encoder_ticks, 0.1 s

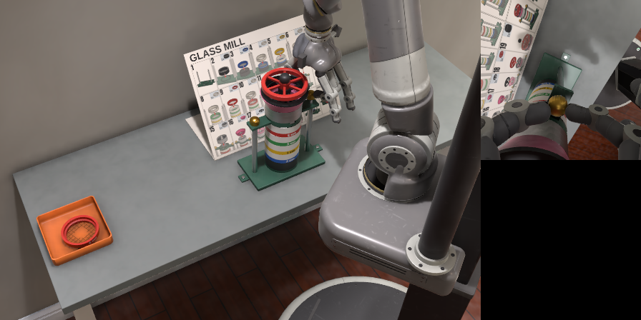R joints -7 12 -50 133 2 46 126, 341 -240 218, 0 0 -100, -98 22 0, 16, tips 0 -24 158, 30 95 176, 0 15 160, -30 94 176. Torso joints 772. Base. Camera -72 879 1235, 33 -60 -73, -88 -47 -2
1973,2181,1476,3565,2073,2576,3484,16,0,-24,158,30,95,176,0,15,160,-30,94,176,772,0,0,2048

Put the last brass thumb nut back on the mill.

1975,2181,1477,3569,2077,2572,3481,1,0,-19,156,30,95,176,0,7,156,-30,94,176,772,0,0,2048
